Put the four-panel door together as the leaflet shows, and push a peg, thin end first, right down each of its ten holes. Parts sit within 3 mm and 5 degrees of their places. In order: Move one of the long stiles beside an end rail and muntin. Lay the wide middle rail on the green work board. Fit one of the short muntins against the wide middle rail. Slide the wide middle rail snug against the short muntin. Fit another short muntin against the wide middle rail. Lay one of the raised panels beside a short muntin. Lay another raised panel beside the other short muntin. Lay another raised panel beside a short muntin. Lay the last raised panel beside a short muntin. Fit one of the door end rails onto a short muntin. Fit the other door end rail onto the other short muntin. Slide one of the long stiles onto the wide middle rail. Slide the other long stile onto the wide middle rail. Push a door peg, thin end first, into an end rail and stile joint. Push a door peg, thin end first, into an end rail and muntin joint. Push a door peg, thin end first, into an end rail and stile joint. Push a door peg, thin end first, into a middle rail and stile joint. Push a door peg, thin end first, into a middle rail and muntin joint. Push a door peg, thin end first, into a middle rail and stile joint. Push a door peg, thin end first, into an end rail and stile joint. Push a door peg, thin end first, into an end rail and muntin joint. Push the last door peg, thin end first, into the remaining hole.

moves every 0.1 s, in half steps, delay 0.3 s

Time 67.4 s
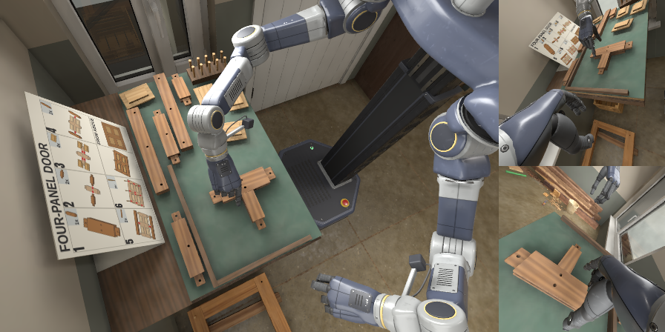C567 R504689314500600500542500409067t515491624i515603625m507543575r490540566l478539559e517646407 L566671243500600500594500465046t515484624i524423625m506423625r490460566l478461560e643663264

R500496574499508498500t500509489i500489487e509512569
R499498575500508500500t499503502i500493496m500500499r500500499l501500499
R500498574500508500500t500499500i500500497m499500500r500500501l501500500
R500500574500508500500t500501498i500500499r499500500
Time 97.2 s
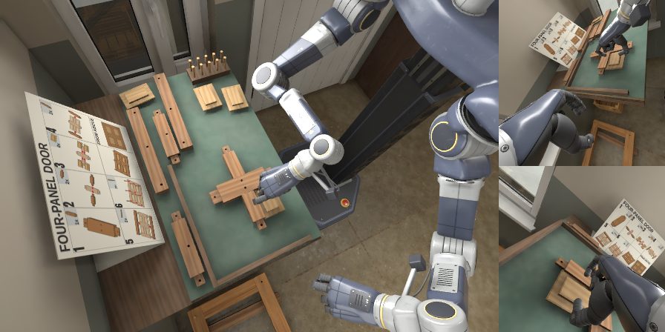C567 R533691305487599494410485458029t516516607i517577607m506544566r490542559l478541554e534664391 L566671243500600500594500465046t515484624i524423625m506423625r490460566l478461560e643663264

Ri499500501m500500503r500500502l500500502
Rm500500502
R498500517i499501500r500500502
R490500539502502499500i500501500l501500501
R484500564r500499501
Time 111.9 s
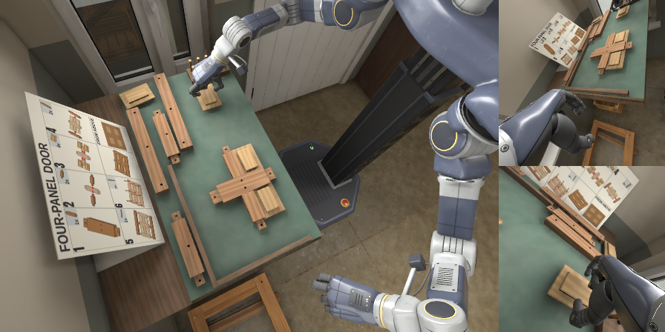C567 R483695400500600500409500458030t516515607i516578607m506544574r490540566l479539560e557661470 L566671244500600500594500465046t515484624i524423625m506423625r490460566l478461560e642663264

R501504502
R501504502
Rt499500500
Rt500503500i500496501
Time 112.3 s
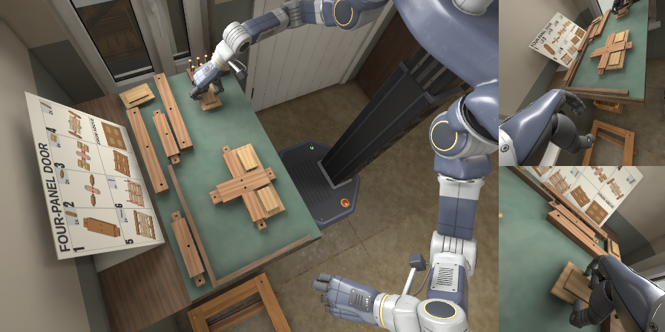C567 R483699400500600500409500458030t516516607i516578607m506544574r490540566l479539560e559663469 L566671244500600500594500465046t515484624i524423625m506423625r490460566l478461560e642663264

Rt500505500i500495501
hold
Rt501505500i501495500
Rt500499500i500499500
Rt500501499i500497499m500500499r500500499l500500499
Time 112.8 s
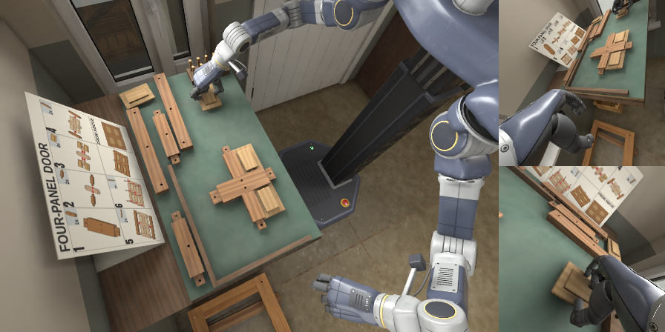C567 R483699400500600500409500458028t516517607i516576607m506544574r490540566l479539560e559663469 L566671244500600500594500465046t515484624i524423625m506423625r490460566l478461560e642663264

Rt500504499i500495499m500500497r500500497l500500497
Rt501506499i501494499l501500497
R502498503i501494499m500500497r500500497
R503480500t501506499i501494499m500500497r500500497l501501498
R506458495m500500497r500500497l500500498
R522452467t500507498i501493498m500500497r500500497l500500498e469484496
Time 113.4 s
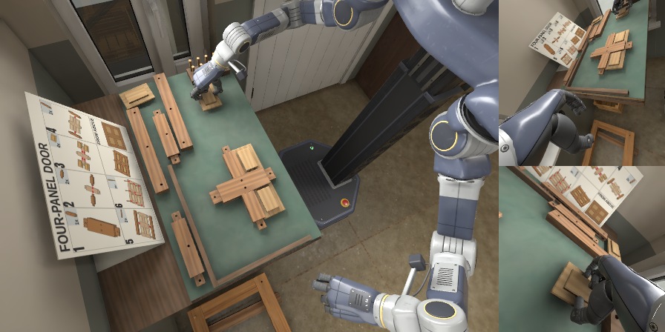C567 R482699400500600499409499458023t516520606i517573607m506544572r490540564l479539557e559663469 L566671244500600500594500465046t515484624i524423625m506423625r490460566l478461560e642663264

R540458438m500500497r500500497l500500498e458490482
R548468419e453500466
R550480409m500500497r500501498l500501498e447506453
R552492405e444508442
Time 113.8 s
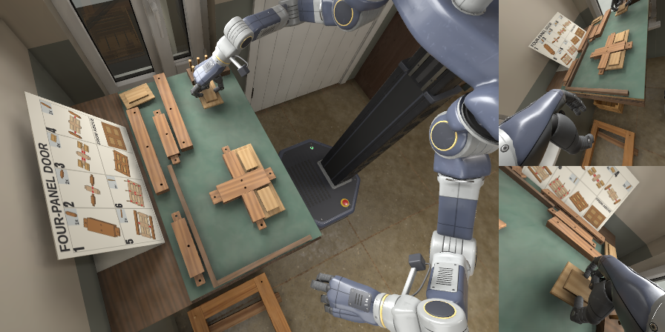C567 R485692397500600500409500458023t517521607i517573607m506544568r491540560l479540555e555661469 L566671244500600500594500465046t515484624i524423625m506423625r490460566l478461560e642663264

R551498403e444508432
R543498400m500501498r499501499l500501499e441504422
R534498399e440498412
R529500398e445494406
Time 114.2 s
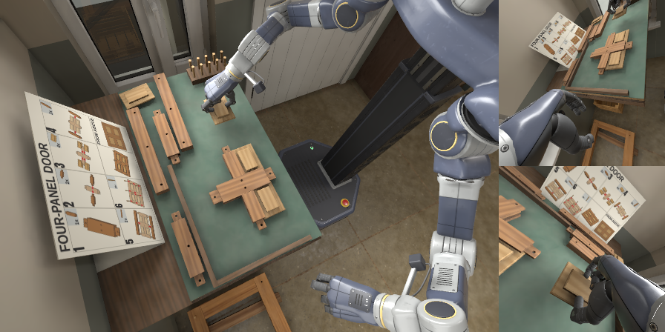C567 R495688377500600500409500458023t516521607i517573607m506544565r491540558l479540552e544662459 L566671244500600500594500465046t515484624i524423625m506423625r490460566l478461560e642663264

R525498396r500501499e453490399
R523498394500498500500e461488396
R523498394e468484395
R516498395e476480396
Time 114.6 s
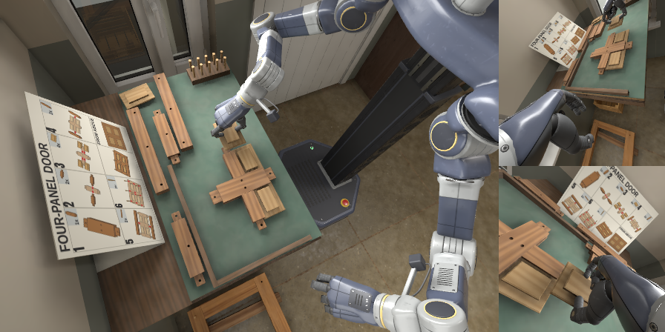C567 R503688354500600500409500459023t516521607i517573607m506545563r490541557l478541552e531662441 L566671244500600500594500465046t515484624i524423625m506423625r490460566l478461560e642663264

R508498394e486476399
R502498393e493472401
R499500393e500470403
R496508396e509472406
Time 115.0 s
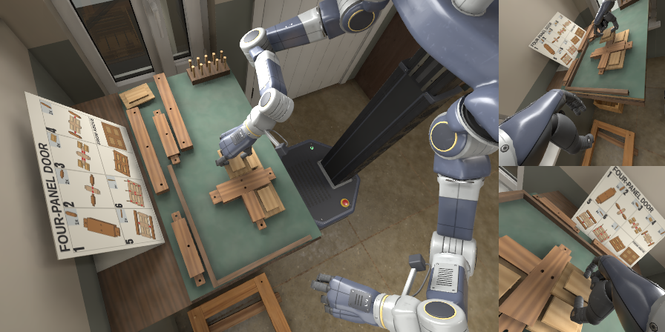C567 R507688333500600501409501458023t516521607i517573607m506545563r490542556l478541551e524658417 L566671243500600500594500465046t515484624i524423625m506423625r490460566l478461560e643663264

R493516398e519476411
R493526411e525480422
R494534428
R494538461
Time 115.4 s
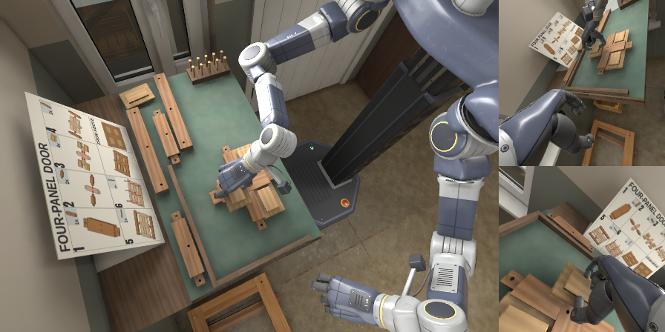C567 R507689306500600501409501458023t516521607i517573607m506545563r490542556l478541551e524651395 L566671243500600500594500465046t515484624i524423625m506423625r490460566l478461560e643663264

R495536491
R496522508
R496506514
R494500515
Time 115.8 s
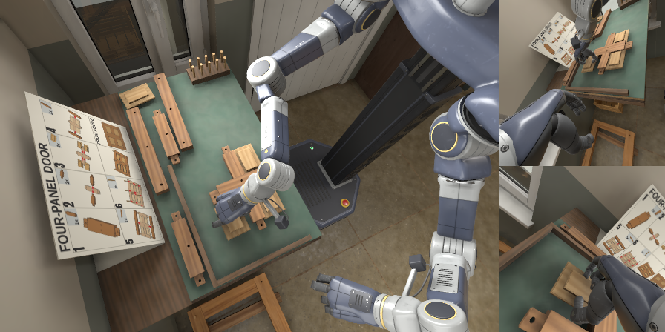C567 R506696290501600501409501458023t516521607i517573607m506545563r490542556l478541551e529649380 L566671243500600500594500465046t515484624i524423625m506423625r490460566l478461560e643663264

R496500514
R497500510
hold
hold
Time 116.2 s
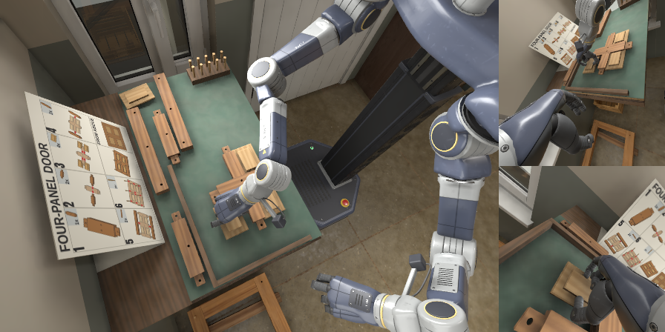C567 R505699291500600500409500458023t516520607i517573607m506545563r490542556l478541551e529651382 L566671243500600500594500465046t515484624i524423625m506423625r490460566l478461560e643663264

hold
Rt500504499i500496499
Rt499500500i500499500
Rt500498500i500501500
Rt500497500i500503500
Rt499496500i500504500
hold
Ri499503500
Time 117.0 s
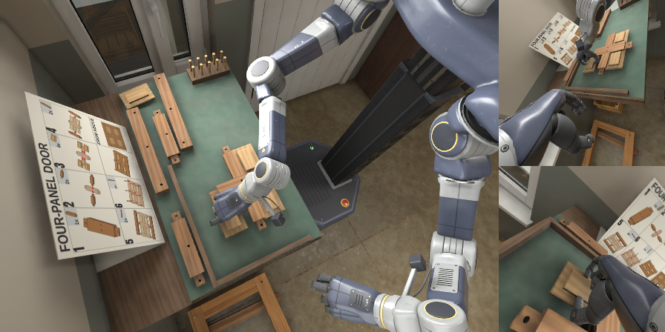C567 R504699292500600500409500458025t516519607i517574607m506545563r490542556l478541551e529651383 L566671243500600500594500465046t515484624i524423625m506423625r490460566l478461560e643663264

Rt500498500
R503498500502500496500t500498500
R503496498507500487500t500497500
R502492493509500480500t500499500
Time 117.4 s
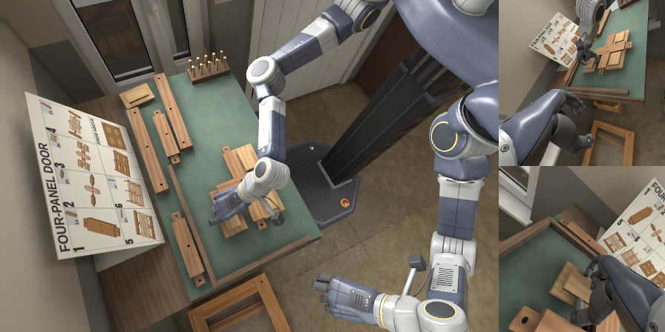C567 R504699292500600500409500458029t516517607i517577607m506545563r490542556l478541551e529651383 L566671243500600500594500465046t515484624i524423625m506423625r490460566l478461560e643663264

R502490493510500477500i500499501
R506490498506500482500t500501500
R513494507m500499504r500499502l500499502
R517496512i500501500m500499506r500499506l500499503
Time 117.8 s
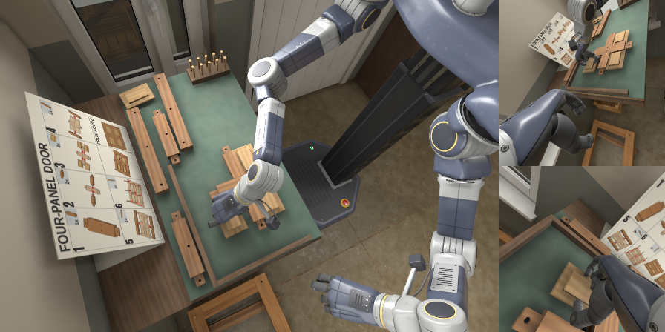C567 R505698291512599506410513458031t516515607i516578607m506545563r490542556l478541551e529648380 L566671243500600500594500465046t515484624i524423625m506423625r490460566l478461560e643663264

R518498513500500500500m500500506r500499506
R520498515m500500505
R520500515r500500502l500500502e493502511
R517500515i500499500
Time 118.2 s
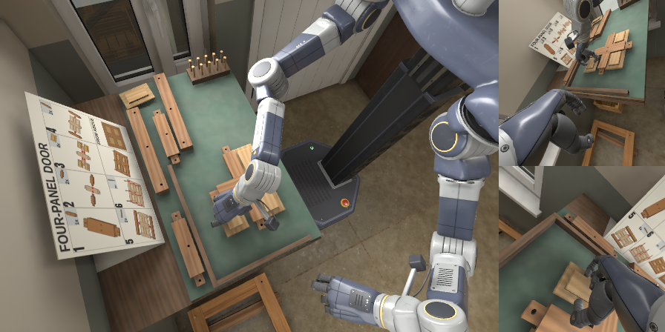C567 R508697292517598508411519459030t515516607i516578608m506544567r490541560l478541554e530647378 L566671243500600500594500465046t515484624i524423625m506423625r490460566l478461560e643663264

R514498512
R509490508l501500501
R502474503498500504500
R498460501496500508500
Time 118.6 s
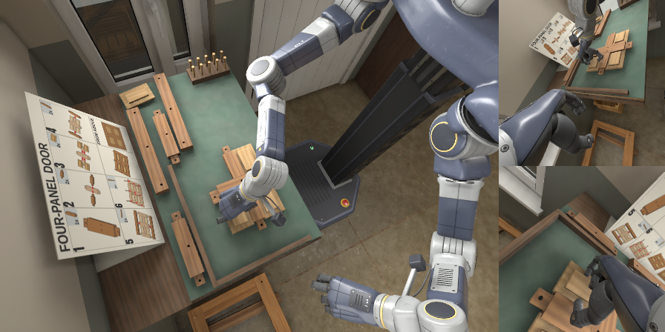C567 R511697295517598508411519459030t516516607i516578608m506544571r490541563l478540556e528649381 L566671243500600500594500465046t515484624i524423625m506423625r490460566l478461560e643663264

R500454503496500511500m500500502r500500501l500499502
R502464503496500508500r500500502l500499503
R502484503m500500502
Rr500500502
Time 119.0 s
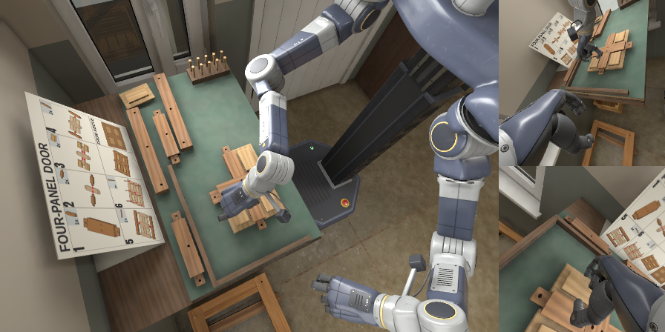C567 R512691295513599506410514458030t516516607i516578608m506544571r490541563l479540557e527648382 L566671243500600500594500465046t515484624i524423625m506423625r490460566l478461560e643663264

R500498503m500500501
hold
hold
hold
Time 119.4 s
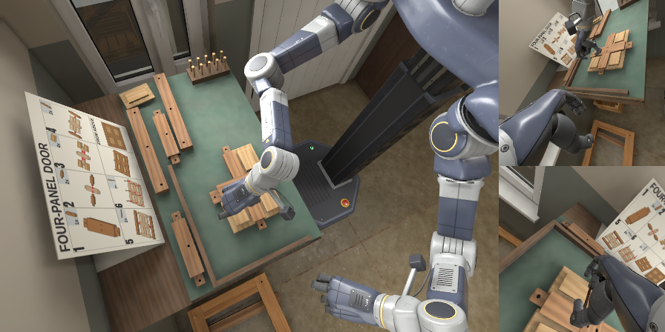C567 R512688295511599505410512458030t516516607i516578608m506544574r490541566l479539559e527647382 L566671243500600500594500465046t515484624i524423625m506423625r490460566l478461560e643663264

R500498503
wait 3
B504500500
B514500500
B525501500
R494504499500500500500 B531501500
B527500499
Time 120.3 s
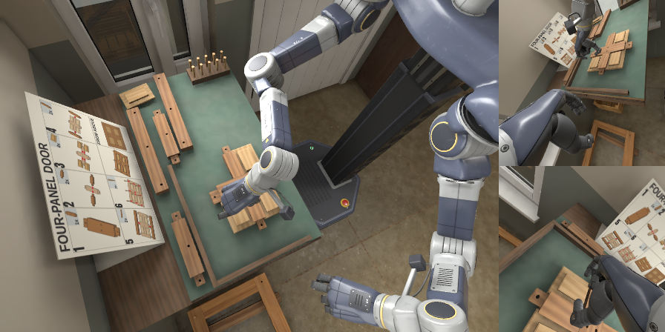C567 R511688295511599505410512458030t516516607i516578608m506544574r490541566l479539559e526647382 L566671243500600500594500465046t515484624i524423625m506423625r490460566l478461560e642663264

B515500499
hold
hold
hold
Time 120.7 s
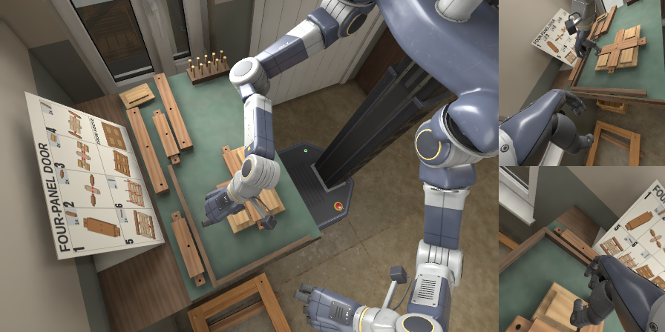C567 R499689289511599505410512458030t516516607i516578608m506544574r490541566l479539559e516647377 L553672237500600500594500465046t515484624i524423625m506423625r490460566l478461560e631663258

hold
hold
hold
hold
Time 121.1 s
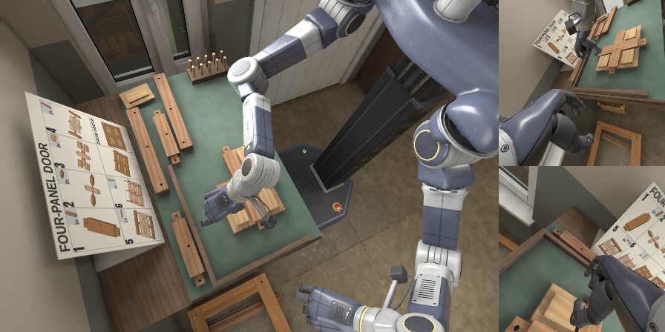C567 R501687290510599505410511458030t516516607i516578608m506544574r490541566l479539559e515647377 L555670238499600499594500465046t515484624i524423625m506423625r490460566l478461560e631663258

hold
hold
hold
hold
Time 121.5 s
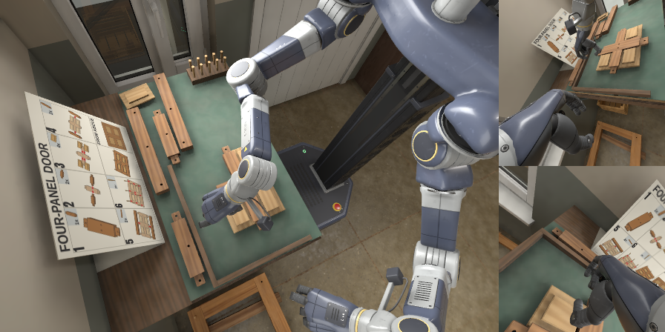C567 R499688290510599505410512458030t516516607i516578608m506544574r490541566l479539559e515647377 L554671238500600500594500465046t515484624i524423625m506423625r490460566l478461560e630663258

hold
hold
hold
R498498507500502500500i500501500
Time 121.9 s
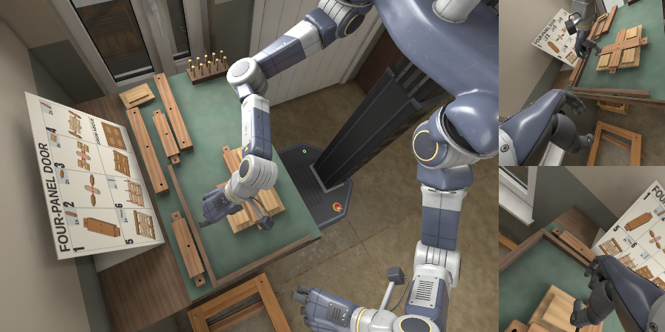C567 R500688290510599505410511458030t516516607i516578608m506544574r490541566l479539559e515647377 L554671238500600500594500465046t515484624i524423625m506423625r490460566l478461560e630663258

R484498525500508500500 L504498505
R467498549498518501500 L507496505
R452498571498526501500 L508494507
R442500587500530503500e482514558 L511494507
R437500591500534503500e483510559 L513496507
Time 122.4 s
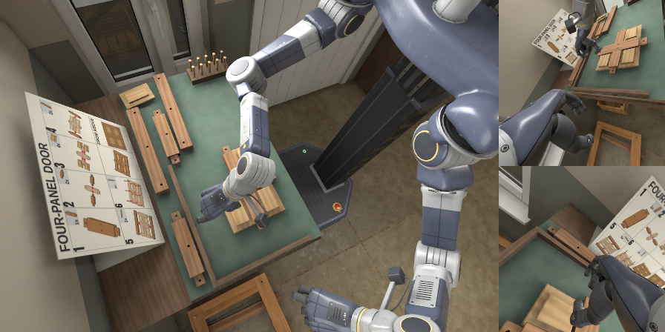C567 R498688292510599505409511461030t516516607i516578608m506544574r490541566l479539559e514647378 L554671238500600500594500465046t515484624i524423625m506423625r490460566l478461560e631663258

R439500590500534503500e488510556 L515496509
R439498590500534503500e491510553 L515496509
R439498590501534502500e494510551 L513496507
R439500590501532502500e495506548 L511496507
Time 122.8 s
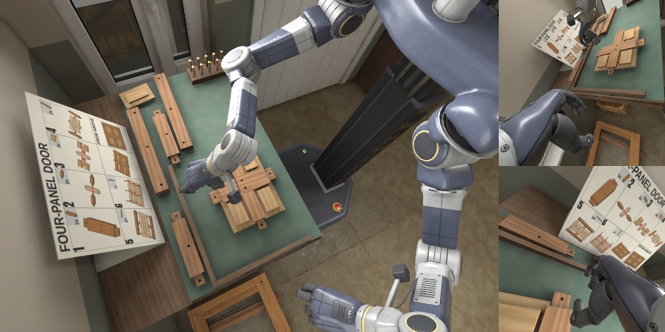C567 R484688312509600501401509486030t516516607i516579608m506544574r490541566l479539559e511651391 L557670239500600500594500465046t515484624i524423625m506423625r490460566l478461560e632664259

R437500591502532503500e496504547 L509498508
R437498591501534504500e498502542 L508498507
R439498590500534503500e498500540 L507498505
R439500590501534502500e497498535 L508500507
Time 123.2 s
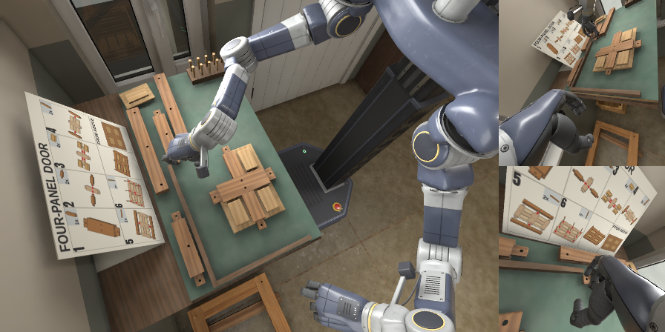C567 R470688331507600499401507511030t516516607i516579608m506544574r490541566l479539559e509653403 L559669240500600500594500465046t515484624i524423625m506423625r490460566l478461560e633664260

R439500590502534503500e496494531 L508500507
R437498591502534503500 L509498505
R437500591502534503500 L512498506e516494500
R439504590502532503500 L513500507e521492501
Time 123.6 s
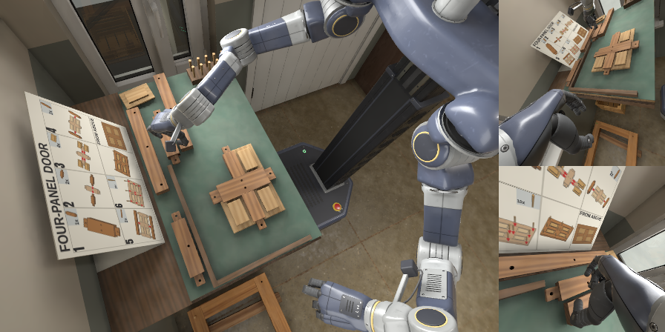C567 R456688351505600498407506537030t516516607i516579608m506544574r490541566l479539559e509653412 L561670241500600500594500465046t515484624i524423625m506423625r490460566l478461560e634665261

R439508587500532503500 L515502509e520496502
R439510587501534504500 L515502509e514500504
R439510590502534503500 L512502506
R439510587502532503500 L509502505
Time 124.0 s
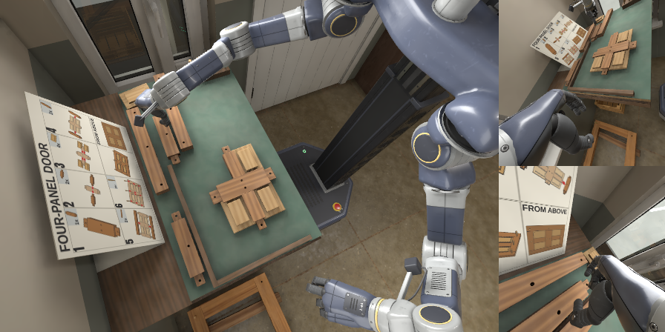C567 R441689371503600498420503560030t516516607i516579608m506544574r490541566l479539559e508651418 L563670242500600500594500465046t515484624i524423625m506423625r490460566l478461560e638664261

R442512582502530503500 L509500505
R457516565501524502500 L508500504
R474516541501516502500 L505500503
R488510520
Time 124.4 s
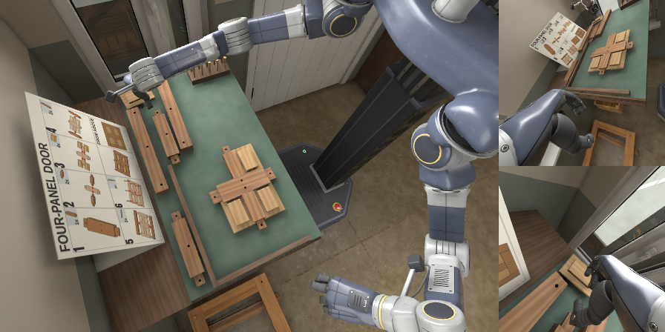C567 R427691391501600499438501578030t516516607i516579608m506544574r490541566l479539559e507648419 L565671243500600500594500465046t515484624i524423625m506423625r490460566l478461560e640665263

R497502505501502502500
hold
hold
hold
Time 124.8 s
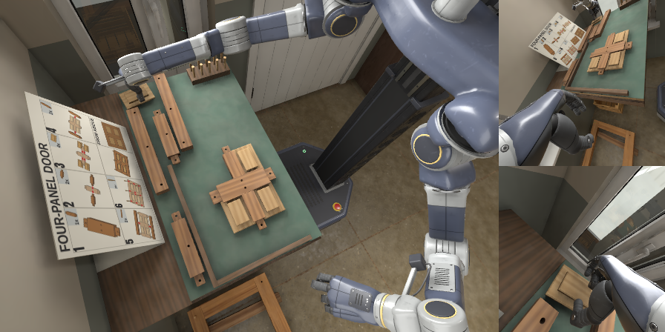C567 R422694399501600500446501584030t516516607i516579608m506544574r490541566l479539559e505645416 L566671244500600500594500465046t515484624i524423625m506423625r490460566l478461560e641666264

hold
hold
R503500500
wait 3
R503508500
R503518498
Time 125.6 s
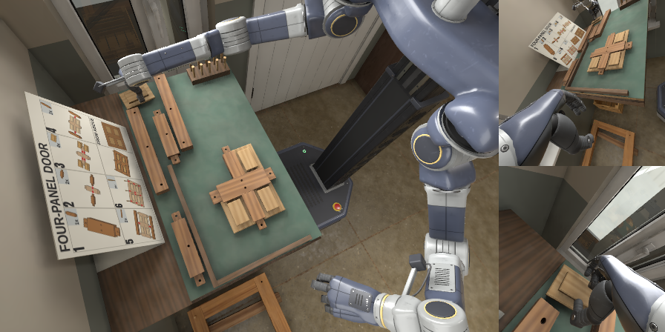C567 R422695398500600500446500584030t516516607i516579608m506544574r490541566l479539559e505645416 L566671244500600500594500465046t515484624i524423625m506423625r490460566l478461560e640666263

R502522499
R501518502
R503510500
hold
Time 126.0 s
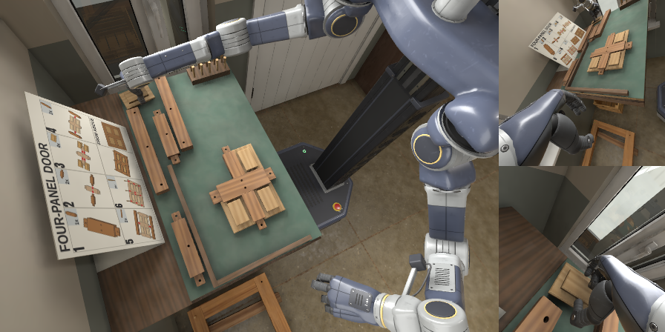C567 R422697398500600500446500584030t516516607i516579608m506544574r490541566l479539559e505646415 L566671244500600500594500465046t515484624i524423625m506423625r490460566l478461560e640666263

hold
Rt501499500
Rt501502499i501495500
Rt501505499
hold
Rt500504500i500495500
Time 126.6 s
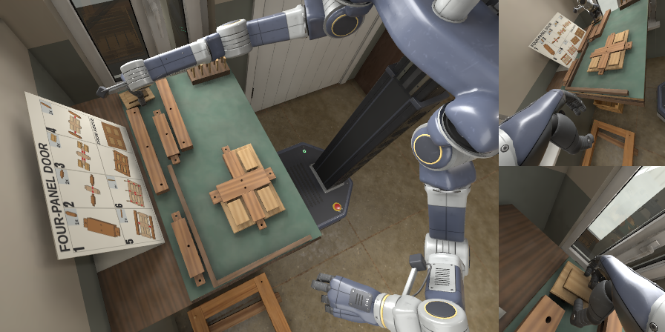C567 R422699398500600500446500584030t516516607i516579607m506544574r490541566l479539559e506646414 L566671244500600500594500465046t515484624i524423625m506423625r490460566l478461560e640666264

Rt500499500i500499500
Rt500501500i500498500m500500499r500500499l500500499
Rt500504499i500495499m500500497r500500497l500500497
Rt501506499i501494499l501500497
R503498500m500500497r500500497
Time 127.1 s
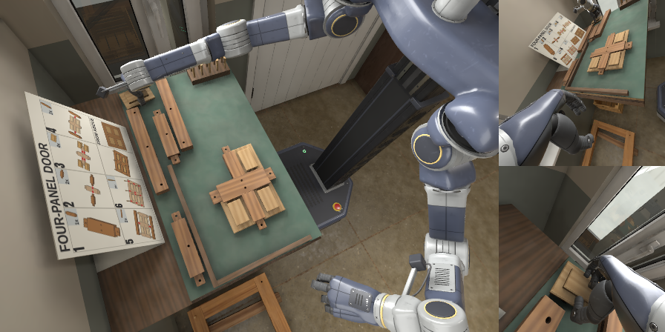C567 R422699398500600500446500584024t516520606i517574607m506544574r490541566l479539559e506646414 L566671244500600500594500465046t515484624i524423625m506423625r490460566l478461560e640666263

R503480500t501506499i501494499m500500497r500500497l501501498e497488505
R506462498500496500500t500506499m500500497l500500498e496486514
R525456477500484500500t500507498i501493498m500500497r500500497l500500498e503502526 L504498502
R546460455500472500500m500500497r500500497l500500498
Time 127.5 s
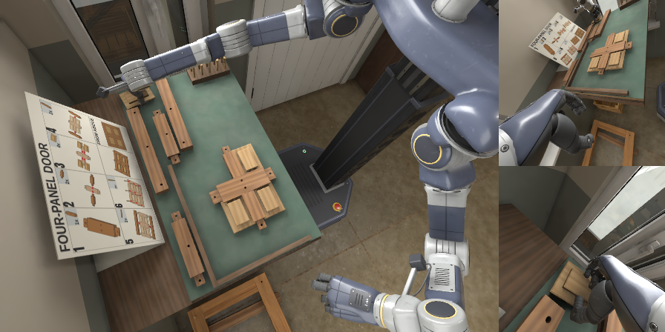C567 R422699398501600500446500584023t517521606i517573607m506544570r490541563l479539556e506646415 L566671244500600500594500465046t515484624i524423625m506423625r490460566l478461560e640666263

R561472439500464500500
R570482431500458500500m500500497r500501497l500501498
R572488427500456500500e518526519
R571490428500456500500e513518513
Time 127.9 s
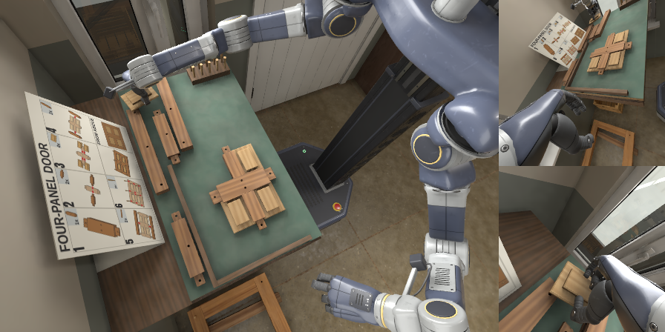C567 R429690391500600500434500575022t517521606i517573607m506544566r490540559l479540554e506647420 L566671244500600500594500465046t515484624i524423625m506423625r490460566l478461560e641666264

R571494428499456498500m500501498r499501499l500501499e511518507
R572498427499456498500e511518501
R572500427499456498500e509514498
R572498427499456498500
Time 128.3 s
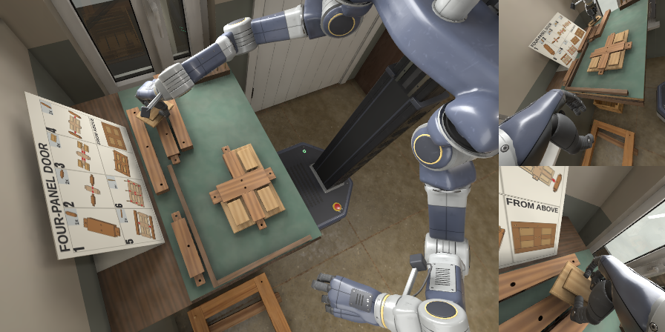C567 R444688374499600501413499549022t517521606i517573607m506544564r490541557l478541552e511653425 L566671244500600500594500465046t515484624i524423625m506423625r490460566l478461560e641665264

R571500428500456500500
R571500428500456500500
R572506427499456498500e500504484
R571510428499458498500e499502483
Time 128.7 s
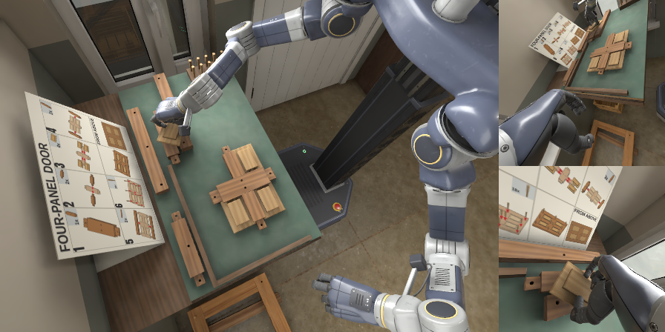C567 R460688357500600500401500517023t517521606i517573607m506545563r490542556l478542551e513657425 L566671244500600500594500465046t515484624i524423625m506423625r490460566l478461560e641666264

R569512430500458500500e500504477
R568516431500458500500e500506477
R559522440499462498500e502508480
R548530454499470498500e506510485
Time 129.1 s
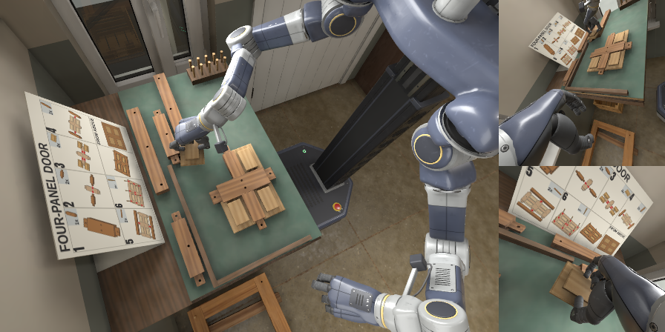C567 R476690341500600500401500483023t517521606i517573607m506545563r490542556l478542551e513659422 L566671244500600500594500465046t515484624i524423625m506423625r490460566l478461560e641665264

R527534476
R508532494498496501500
R503520498
R503506495
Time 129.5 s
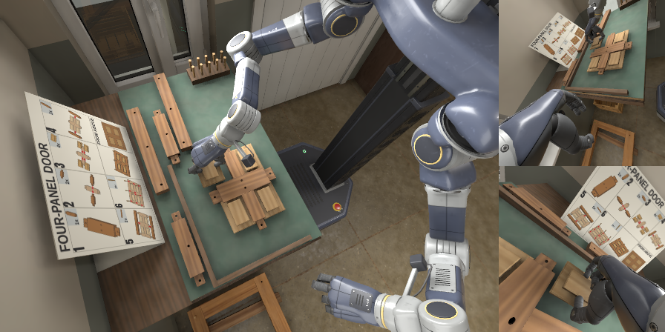C567 R488696328500600501409500459023t517521606i517573607m506545563r490542556l478542551e514660417 L566671243500600500594500465046t515484624i524423625m506423625r490460566l478461560e641666264

R507502492
R507502492
hold
R503500498
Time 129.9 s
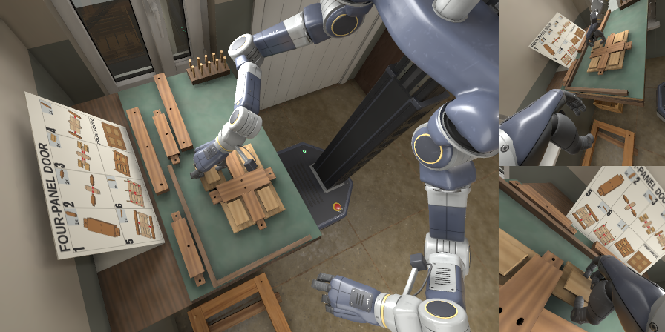C567 R488699327499600500409499458023t516521606i517573607m506545563r490542556l478542551e515662416 L566671244500600500594500465046t515484624i524423625m506423625r490460566l478461560e641665264

hold
hold
R501498502
hold
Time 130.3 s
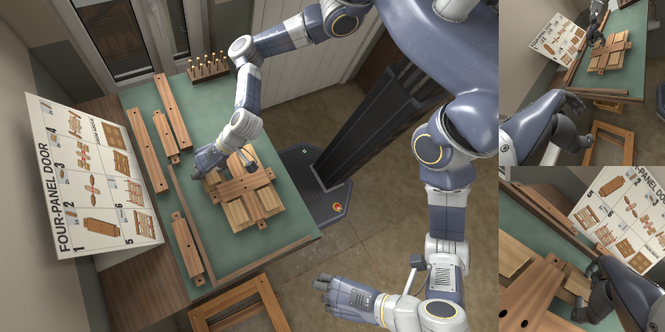C567 R489699326499600500409499458023t516521606i517573607m506545563r490542556l478542551e515662415 L566671244500600500594500465046t515484624i524423625m506423625r490460566l478461560e640666264

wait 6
Rr500501499
Rt501503499i501497499r500501500
Rt500499500i500500501r500499500
Rt500498500i500502500r500499500
Rt498497500i499503500
Rt498497500i499503499
Rt500497501
Rt501498500i500501500m500500501r500500501
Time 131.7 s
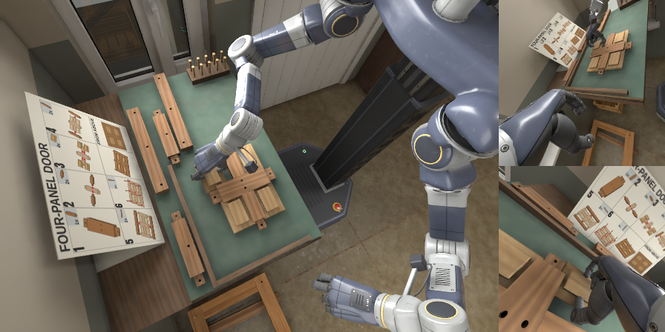C567 R489699326500600500409500458025t516519606i517575608m506545563r490542556l478542551e515662415 L566671244500600500594500465046t515484624i524423625m506423625r490460566l478461560e641666264

Rt501499500m500499504r500500503l500499501
R500498503502500493500
R498496504508500484500l500500501
R495494504509500480500l501500502
R495492504510500477500
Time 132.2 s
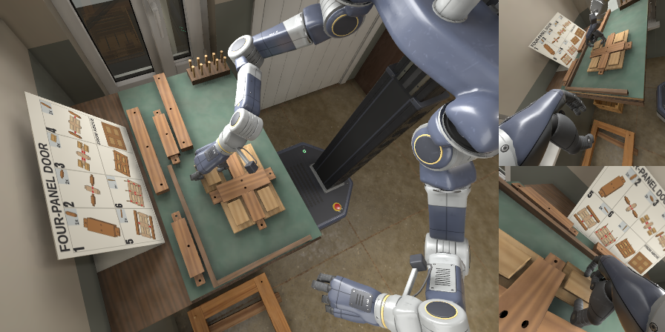C567 R489699326500600500409500458029t515516607i516577607m506544564r490541557l478541551e515662415 L566671244500600500594500465046t515484624i524423625m506423625r490460566l478461560e641666264

R502492506508500484500i500501500
R513496507m500500502r500499501l500499501
R520496509m500500504r500500502l500498503
R522498511m500500505r500500502
